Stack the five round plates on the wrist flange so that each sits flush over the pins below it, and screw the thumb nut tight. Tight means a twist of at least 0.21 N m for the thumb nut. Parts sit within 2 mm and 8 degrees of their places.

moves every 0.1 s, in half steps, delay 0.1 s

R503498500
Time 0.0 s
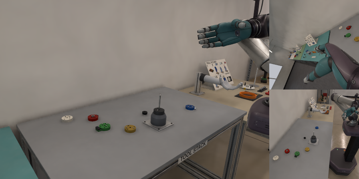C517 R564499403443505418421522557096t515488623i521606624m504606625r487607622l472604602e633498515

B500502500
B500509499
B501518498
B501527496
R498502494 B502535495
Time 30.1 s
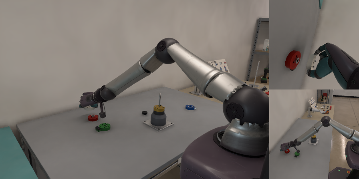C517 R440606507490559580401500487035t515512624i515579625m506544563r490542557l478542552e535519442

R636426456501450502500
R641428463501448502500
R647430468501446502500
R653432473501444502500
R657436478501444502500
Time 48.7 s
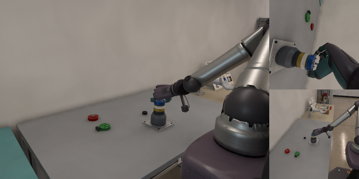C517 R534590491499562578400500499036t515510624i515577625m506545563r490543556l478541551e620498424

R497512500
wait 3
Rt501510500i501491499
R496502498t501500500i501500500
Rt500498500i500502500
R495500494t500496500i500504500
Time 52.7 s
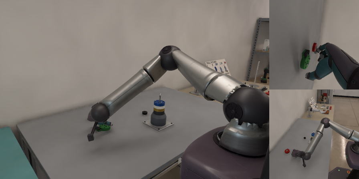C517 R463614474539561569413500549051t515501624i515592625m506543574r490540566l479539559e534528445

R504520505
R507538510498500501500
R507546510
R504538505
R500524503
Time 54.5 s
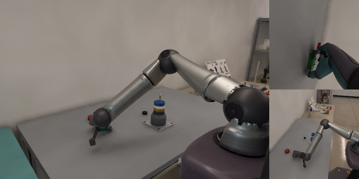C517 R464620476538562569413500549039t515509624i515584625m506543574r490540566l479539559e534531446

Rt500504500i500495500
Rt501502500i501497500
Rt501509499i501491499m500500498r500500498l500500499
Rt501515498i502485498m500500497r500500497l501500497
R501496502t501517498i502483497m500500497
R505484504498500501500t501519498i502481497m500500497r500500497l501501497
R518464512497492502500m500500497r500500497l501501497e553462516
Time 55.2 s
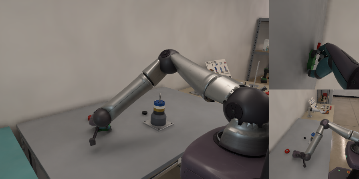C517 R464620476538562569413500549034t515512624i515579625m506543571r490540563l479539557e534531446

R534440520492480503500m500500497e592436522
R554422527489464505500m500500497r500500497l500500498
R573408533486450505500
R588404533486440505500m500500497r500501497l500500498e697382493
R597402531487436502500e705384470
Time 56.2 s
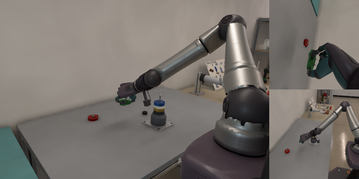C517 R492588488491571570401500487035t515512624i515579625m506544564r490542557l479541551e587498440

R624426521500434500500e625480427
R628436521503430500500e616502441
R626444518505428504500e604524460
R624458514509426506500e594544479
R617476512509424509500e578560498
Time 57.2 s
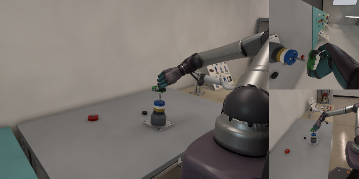C517 R533572492434563541448500415035t515512624i515579625m506545563r490542556l478542551e624505427

R514516499501492502500
R504508499
hold
hold
R497504500498502497500
R496508501496502495500e504512505
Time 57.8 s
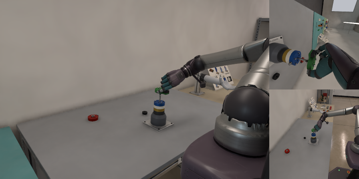C517 R536574492431562538452500412035t515512624i515579625m506545563r490542556l478542551e628512428

R496512501e507522507
R496518501e511532509
R497532500
R497548500t502519497i501482497r500501500
R496556498e514548512
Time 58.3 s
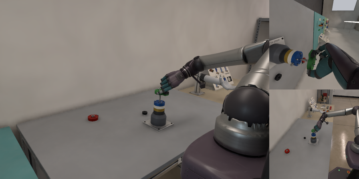C517 R536577492432563537451500413035t515512624i515579625m506545563r490542556l478542551e629515429

R496554498e517556513
R498538497e514548509
hold
R497510500
R497504500
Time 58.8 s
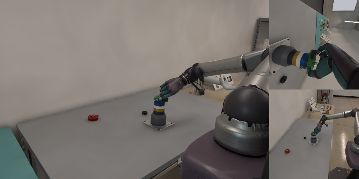C517 R536585492432563537451500413035t516512624i515579625m506545563r490543556l478542551e631522431

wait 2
R497504500502500499500
R497504500504500499500
R497508500504498499500
R497510500
R497514500
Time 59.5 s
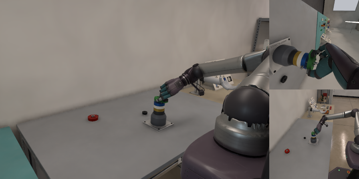C517 R535586492432563538452501413035t516512624i515579625m506545563r490543556l478542551e631523431

R497514500
R497514500t500518498
hold
hold
hold
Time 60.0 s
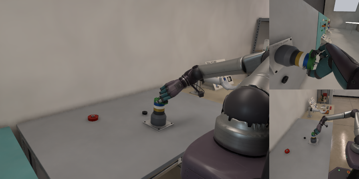C517 R535588492432563538452502412035t516512624i515579625m506545563r490543556l478542551e631524432

Rt500514499i501486499
R499502498t500505500i500495500
R500500497t500499500i500501500
R500498497t501497500i501503500
R503488493t501495500i501505500
R500476493t500485500i501516500m500499505r500498503l500499503
R483460497t499488500i500514500m500499506r500497504
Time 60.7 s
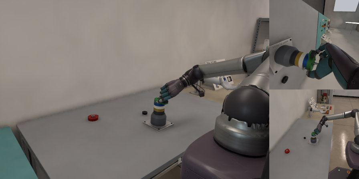C517 R536587491432563538452502412042t516508624i515584625m506545563r490543556l478542551e632524431

R460448506t499492500i500509500m500500506r500498506l501498506
R422448522t500499500m500500506l500499503
R390456535m500499505
R364474547m500499504r500500502l500500502
R351492550r500500502
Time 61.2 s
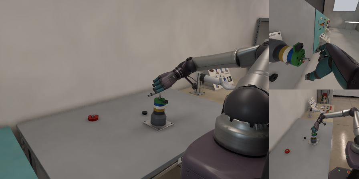C517 R524578494432563538452502412057t515497625i515596626m506544573r490541562l478540556e626519434

R346514550r500500502
R346530547r500500502l500500502
R346544540501502502500r500500502
R348556536
R349568527l501500501
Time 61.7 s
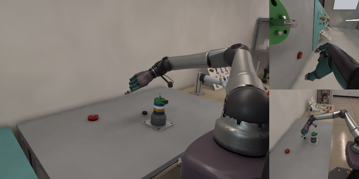C517 R494581504432563538452501412057t515497625i515596626m506543574r490540566l478540559e603524449

R352576520501500502500
R355586508
R362594496
R371598485501502502500
R382600477
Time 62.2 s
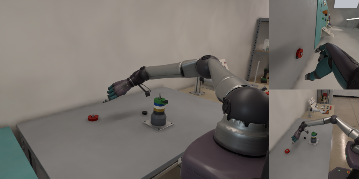C517 R466596507431562538452501412057t515497625i515596626m506543574r490541566l479539560e578537457

R403594471501502502500
R425584471
R449564477
R468546486
R483526493
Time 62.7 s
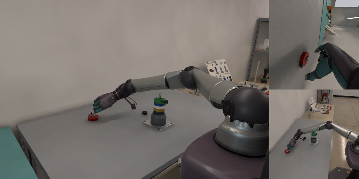C517 R449612502431562538452500412057t515497625i515596626m506543574r490541566l479539560e562550457

hold
R495506496
hold
hold
hold
R494518502
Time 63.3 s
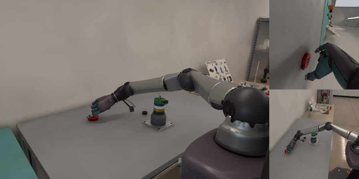C517 R447614502431561538452501412057t515497625i515596626m506543574r490541566l479539560e559552456

R488534504500498503500
R488540504
R491536501
R494522499500500500500
hold
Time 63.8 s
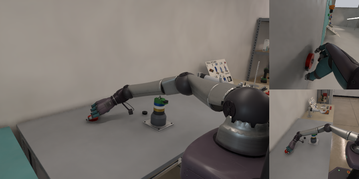C517 R446619502430561538452500412057t515497625i515596626m506543574r490541566l479539560e556557455

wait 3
Rt500504500i500496500
hold
Rt500504500i500496500
Rt500503500i500497500
Rt499504500i500496500
hold
Rt500503500i500496500
Rt500503500i500496500
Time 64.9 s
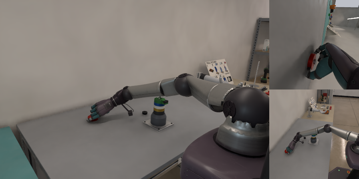C517 R446620503430561538452500412046t515505625i515588626m506543574r490541566l479539560e556558455

Rt500503500
Rt500503500i500496500
Rt500503500i500496500
Rt500501500i500499500
Rt501508500i501492500m500500499r500500498l500500498
Rt501515499i501486499m500500497r500500497
R500500500t501517499i501483499l501500497
R502492503500504500500t501518498i501482498m500500497r500500497
R506482508500512500500m500500497r500500497l501500498
R515464514499526498500m500500497l500500498
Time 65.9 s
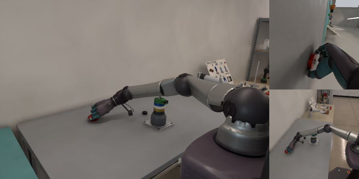C517 R446620503430561538452500412040t515509625i515583626m506543571r490540563l479540557e556558455

R524452520499542498500m500500497r500500497l500500498
R534440520499558498500
R543434518499572498500t500518499m500500497r500500497l500501498
R551432513498580497500
R556434506496584498500i502482498m500500497r500501498l500501498
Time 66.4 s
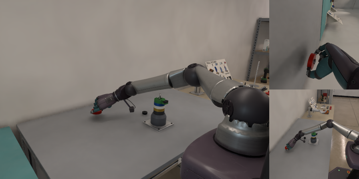C517 R451611507445562556429500430039t516509624i515583626m506543567r491540559l479540554e567544457

R563436502497586500500
R567436501497586500500
R572436497499588498500t500518498m500501499r499501499l500501499e432328416
R576434497499588498500e417342399
R581434493500588497500
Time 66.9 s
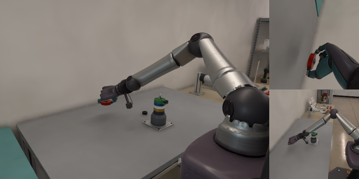C517 R464598509484564575402499480040t515509625i516583626m506544564r490541557l479541552e563511448

R586434490502586499500r500501499
R585436485502584499500e436410401
R585438481500584500500e456432418
R584444476499584498500e469452436
R583450472499584498500
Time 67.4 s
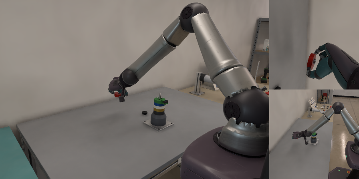C517 R483585507527565571407498537040t515509624i516583626m506544563r490542556l478542551e548489428

R584456469499584498500
R583460468498584497500
R581464469498584497500
R579468470499586496500
R576474472499586496500
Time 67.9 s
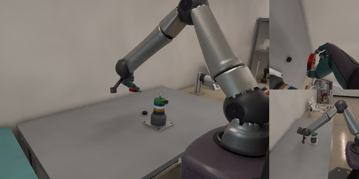C517 R502576501562565544443499582040t515509624i516583626m506544563r490542556l478542551e544484420

R571480476499588496500
R568484478499588496500
R563488482499590496500
R558494485498590497500
R555500490498590497500
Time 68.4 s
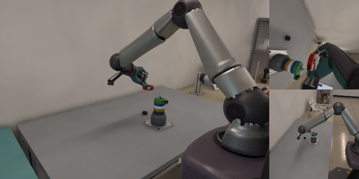C517 R519571495577564501499499600040t515509624i516583626m506544563r490542556l478542551e540488423

R551506495498588497500
R546512499498586497500
R541518502498576497500
R536520506498564497500
R529520506498546497500
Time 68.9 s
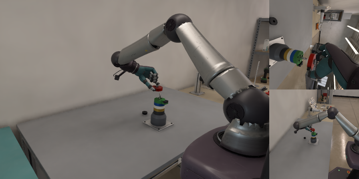C517 R529571492565562457556499583040t515509624i516583626m506544563r490542556l478542551e537501433

R522518504499530498500
R516514501
hold
hold
hold
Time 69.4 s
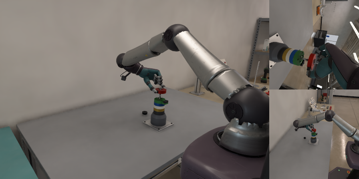C517 R534574493554561443573500569040t515509624i516583626m506544563r490542556l478542551e537508438

hold
R497502500
R494504499500498497500
R494508499t502518499m500501500
R496512498
R496518498500500500500
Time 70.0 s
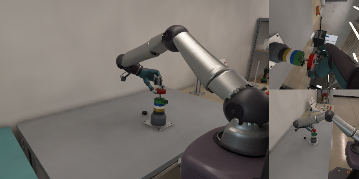C517 R533575493555561443572499569040t515509624i516583626m506545563r490542556l478542551e537508438

R498522497
R498526497
R499526498
R499524498
R499520498
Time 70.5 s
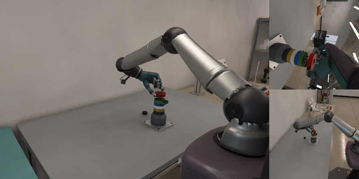C517 R533579493555561443572499569040t516509625i516583626m506545563r490542556l478542551e536510439

R499514498
hold
Rt500518498
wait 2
R499502498
R500502497498498501500
R500506497
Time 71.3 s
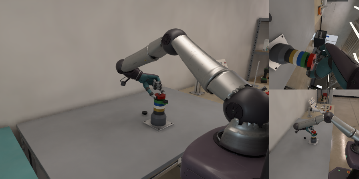C517 R533582493555561443572499569040t516509624i516583626m506545563r490542556l478542551e536512439

R500510497498498501500
R499512498
R499514498
R499512498
hold
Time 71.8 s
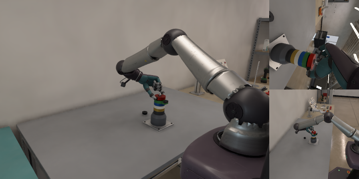C517 R533583493555561443572500570040t516509624i516583626m506545563r490542556l478542551e536512440

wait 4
Rt500509500i501491500
R497502500t501500500i500499500
R496500501t500498500i500502500
Rt500496500i500504500
R496498501t500490500i500511500m500499503r500499502l500499501
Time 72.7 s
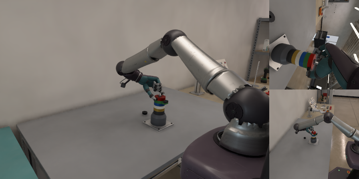C517 R533584493555561443572500570043t516507624i515584626m506545563r490542556l478542551e536513440

R494498502501498502500t500490500i500511500m500499506r500497503l500500503
R485492511507492503500t500494500r500498506l500498505
R477486519515484507500i500502500m500500506r500499504l500499503
R468484531527468510500m500500505r500500503l501497504
R464486539539454516500m500499505r500500502l501499503
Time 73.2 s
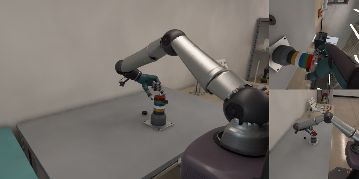C517 R532583495556563447569499572058t516497625i515596626m506544569r490540561l478540555e536512439

R463492544544440520500r500500502l501499503
R465500547544432523500r500500502
R468512548538426525500r500500502l500500501
R473524549532422527500r500500502
R478536548523418528500
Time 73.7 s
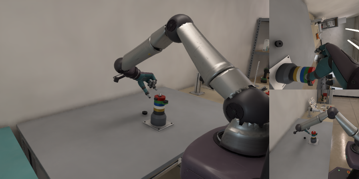C517 R525582506560579489538484591057t516497625i515596626m506543574r490540564l479539559e539498432

R484546546515416528500
R486554542507414527500
R491560539499414526500
R496564535489416525500
R499570530479416525500
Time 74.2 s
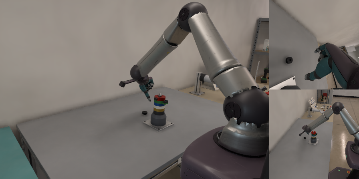C517 R521590518539588527487476596057t516497625i515596626m506543574r490540566l479539559e549490429

R502570523469418525500
R502568520460422524500
R503562518455428520500
R499556516454436518500
R497548510458448513500
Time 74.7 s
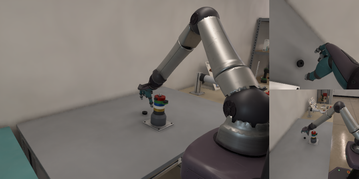C517 R519604523510597521441488580057t516497625i515596626m506543574r490540566l479539559e560493436

R495544504465462510500
R493536497476476505500
R492530496
R492520496494494502500
R496512498
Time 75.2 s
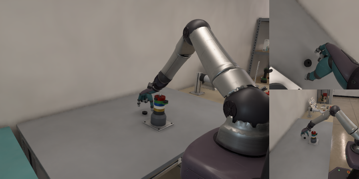C517 R518612523500600501423500564057t516497625i515596626m506543574r490540566l479539559e556503442

hold
hold
hold
R499518498t500511500i500490500
R499532498
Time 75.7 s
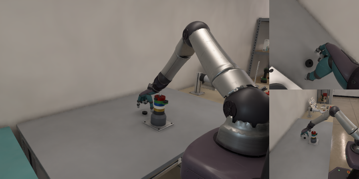C517 R518613523500600500422500563057t516498625i515596626m506543574r490540566l479539559e557504443

R499538498t500511500i500491500
R499534498t500510500i500491500
Rt500502500i500499500
Rt500507499i500493499m500500498r500501498l500501499
Rt500502499i500497499m500501500r500500501l500500501
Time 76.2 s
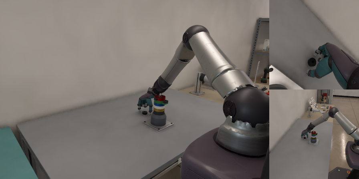C517 R518619523500600500422500563036t516512625i515583626m506543574r490540566l479539559e558508445

Rt499503500r500500501
Rt499505500i500494500m500500501r500500501l501500500
Rt499500500i500500501l501500500
Rt500504500i500496500
Rt500504500i500495500
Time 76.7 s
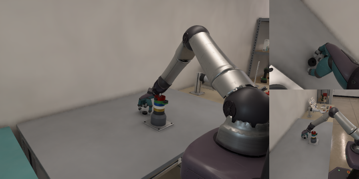C517 R518619523500600500422500563028t515517624i515577626m506544574r490540566l479539559e558508445

Rt500504500
Rt500504500i500495500
Rt500504500i500495500
Ri500495500
Rt500504500i500495500
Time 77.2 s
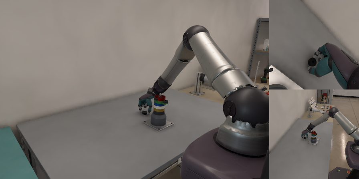C517 R518619523500600500422500563018t515523624i515569626m506543574r490540566l479539560e558508445

Rt500504500i500495500
Rt500504500i500495500
Rt500501500i500498500
Rt500505499i500494498m500500499r500500499l500500499
Rt501509498i501490497m500500497r500500497l500500497
R499500498t501511497i502488496
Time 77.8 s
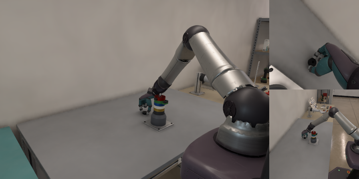C517 R518619523500600500422500563014t515525624i515565626m506543574r490540565l479539559e558508445

R499490496500496500500t501511497m500500497r500500497l501500497
R502474489500490500500t501512497i502488497m500500497r500500497l501501497
R506448478500474500500i501489497m500500497
R509422469500456500500m500500497r500500497l500500498
R515400462500442500500m500500497r500500497l500500498
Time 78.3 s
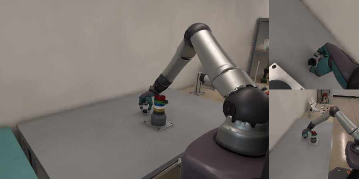C517 R518614521500600500417500556013t515526624i516564625m506544569r490540561l479540555e559506444

R517386456500432500500
R524378451500428500500m500500497r500501498l500501498
R526374447500426500500
R529376442499426498500e526464474
R533384437499424498500m500501498r499501499l500501499e522470476
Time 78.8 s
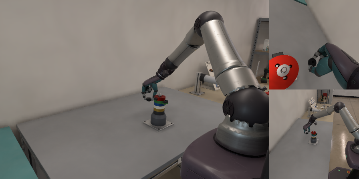C517 R522591513500600501401500514013t515526624i515564625m506544565r491541558l479540552e566495439

R538400430499424498500e520474480
R543420427497424500500
R542444425497432500500r500501499
R540468429497444500500
R531488441497462500500
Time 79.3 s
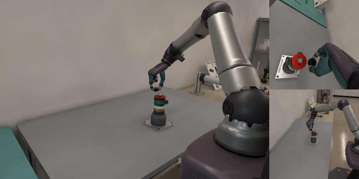C517 R530574499500600501406500465014t515526624i515564625m506545563r490542556l478541551e569488433

R523500454497476500500
R512504472
hold
R501502494500498500500
hold
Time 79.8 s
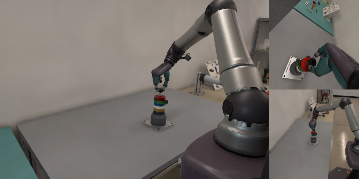C517 R534574492500600500412500452014t515526624i515564625m506545563r490542556l478541551e571485430

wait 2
R499504498
R497506500
R497510500
R497514500
R499516498
R499516498
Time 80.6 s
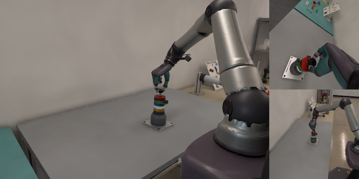C517 R534574492500600500412500452014t515526624i515564625m506545563r490542556l478541551e571486430

R499514498
R499510498500504500500
R499506498500520500500
R497504500500542500500
R497504500502572499500
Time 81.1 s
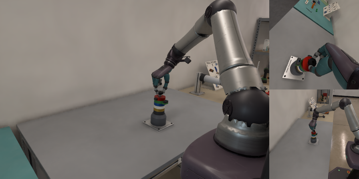C517 R534577492500600500411500454013t515526624i515564625m506545563r490542556l478541551e572486431

R497502500502598499500
R497502500500612500500
R498502501501610502500
R500502500501580502500
hold
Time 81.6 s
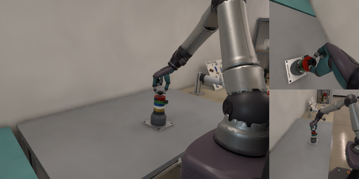C517 R534577493500600500401500514014t515526624i515564625m506545563r490542556l478541551e572477419

hold
hold
hold
hold
R503504498t501509498i501491498r500501500
R512504496t500503499i500497499
